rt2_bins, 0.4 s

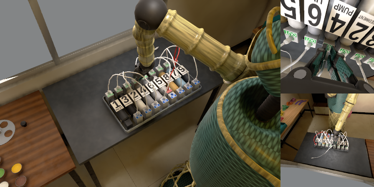R 711 -256 132, 37 -10 -92, 28 96 1, 12. Base. Camera 138 497 1295, 34 -47 -82, -80 -61 2

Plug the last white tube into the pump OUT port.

0 129 127 121 128 128 128 255 128 128 128
